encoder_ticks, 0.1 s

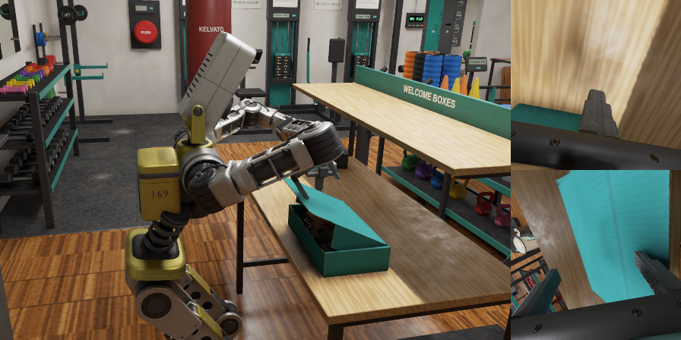R joints 121 24 -99 120 84 -83 8, 415 -45 229, 53 -2 -85, -85 3 -53, 101. L joints 105 38 -119 78 106 -74 -56, 529 247 81, 0 0 -100, 100 -2 0, 0. Torso joints 315. Base. Camera -118 -1321 750, 23 91 -33, 97 -24 2
3421,2325,916,3414,3003,1106,2137,101,3245,2477,695,2935,3259,1205,1407,0,315,0,0,2048

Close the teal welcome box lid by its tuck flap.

3438,2324,916,3446,3017,1105,2168,101,3246,2476,695,2935,3259,1203,1406,0,314,14,0,2048
